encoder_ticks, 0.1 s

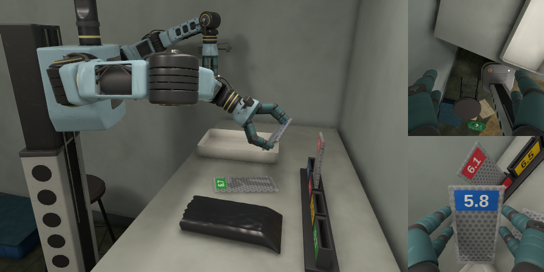R joints 98 39 -106 115 32 -90 -112, 579 -179 153, 80 -33 -51, -61 -41 -68, 73, tips 19 -44 131, 19 45 131, -19 45 131, -19 -44 131. L joints 116 64 -93 103 -74 107 -49, 443 301 244, 0 0 -100, 0 -100 0, 112, tips 19 66 131, 19 -66 131, -19 -66 131, -19 66 131. Torso joints 641. Base. Camera 312 -908 412, 8 94 -34, 100 -9 0
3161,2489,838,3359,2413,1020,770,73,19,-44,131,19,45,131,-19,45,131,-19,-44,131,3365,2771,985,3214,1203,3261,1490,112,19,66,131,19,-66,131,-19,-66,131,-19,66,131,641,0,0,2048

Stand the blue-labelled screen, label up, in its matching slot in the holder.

3188,2449,767,3324,2330,1033,656,58,19,-37,131,19,37,131,-19,34,131,-19,-36,131,3365,2770,986,3214,1204,3261,1490,112,19,66,131,19,-66,131,-19,-66,131,-19,66,131,641,0,0,2048
